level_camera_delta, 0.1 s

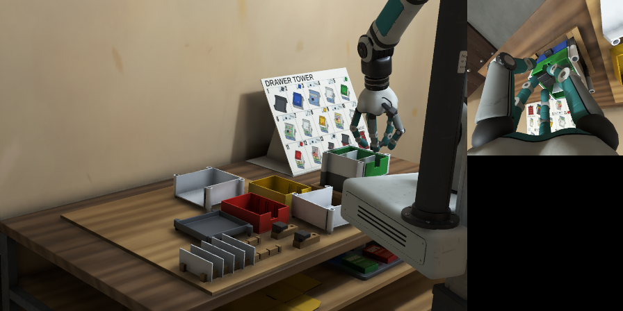R 393 468 1801, 16 97 17, -72 0 70, 54, tips 0 -37 146, 18 -6 152, 20 28 146, -20 28 146, -18 -6 152. Base. Camera 1447, 1 28 96, 100 -5 0

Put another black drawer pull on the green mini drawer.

R504516504501500499499t500500500i491501497m500500500r500500500l509501497 B500500500
